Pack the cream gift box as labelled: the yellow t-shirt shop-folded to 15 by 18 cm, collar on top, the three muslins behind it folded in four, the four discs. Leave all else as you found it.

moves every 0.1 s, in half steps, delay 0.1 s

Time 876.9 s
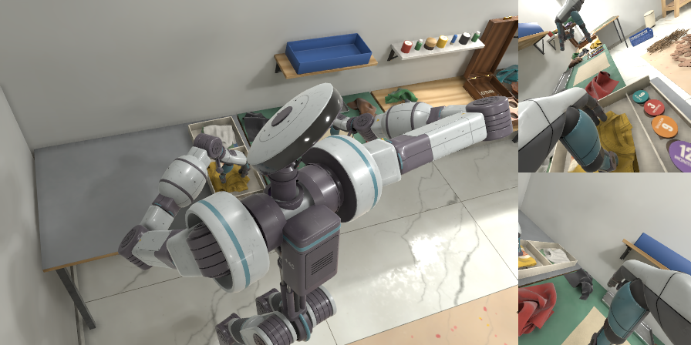C552 R602837572481595525442469575084t521487652i521627654m508554593e694719485 L512869534499600499413498451069t521487653i530399655m506398654e437832427

L500482500t500506500i500492500
hold
hold
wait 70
L504504502498500502500
L510510505498502504500
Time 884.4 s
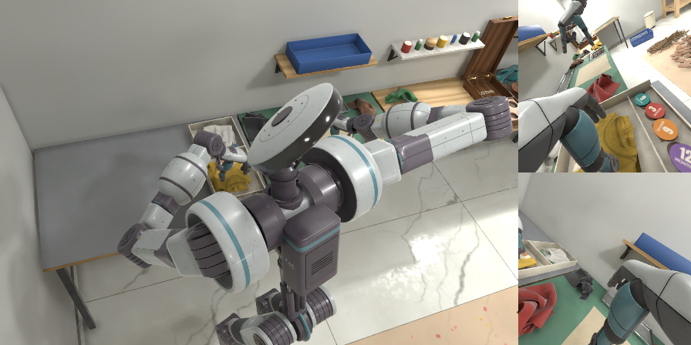C552 R602837572481595525442469575084t521487652i521627654m508554593e694719485 L512867534498600499413498451082t521493653i530391655m506391654e437832428

L516516507495504508500
L518520507495504510500
L514518505495504510500
L510516503496502506500
L506514502498502504500
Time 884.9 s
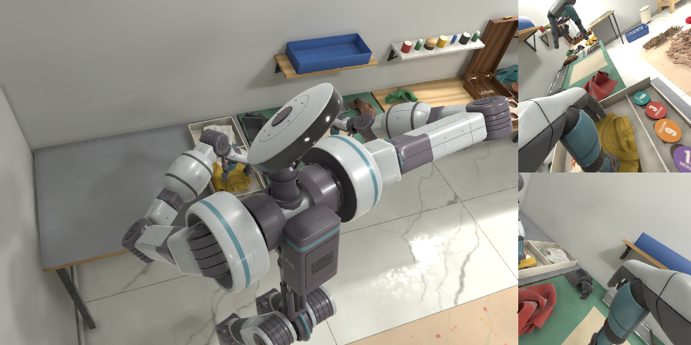C552 R602837572481595525442469575084t521487652i521627654m508554593e694719485 L515871536492600495412490454082t521493653i530391655m506391654e440831433

L504514500
L502512500
L500510500
L500508500
hold
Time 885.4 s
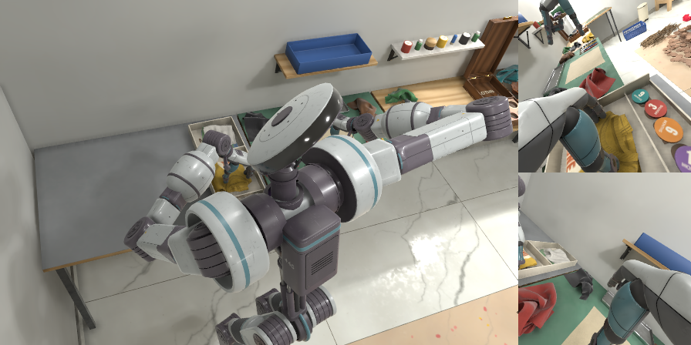C552 R602837572481595525442469575084t521487652i521627654m508554593e694719485 L516874536491599495412489454082t521493653i530391655m506391654e441831433

L500504500
hold
hold
hold
L500500500
Lm500499500
hold
hold
Lm500499501
hold
hold
hold
hold
hold
hold
Lm500500499
hold
hold
hold
hold
hold
hold
Lm500500501
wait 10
Lm499499499
hold
hold
hold
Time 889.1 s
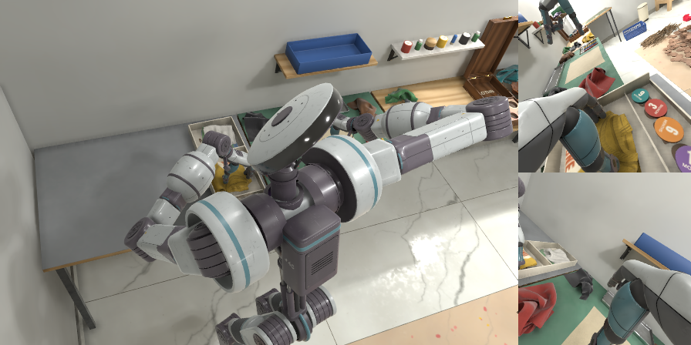C552 R602837572481595525442469575084t521487652i521627654m508554593e694719485 L516874536491599495412490454083t521494653i530391655m506390655e441831433

Lm501500500
hold
Lm501500501
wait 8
Lm499500500
hold
hold
hold
hold
hold
hold
Lm501500499
hold
Lm501500500
hold
hold
hold
hold
Lm499500500
hold
hold
hold
hold
hold
hold
hold
Lm501500501
hold
hold
hold
hold
L500502500
L500504500m500499499
L498504498
L494502498
L492502497m499499500
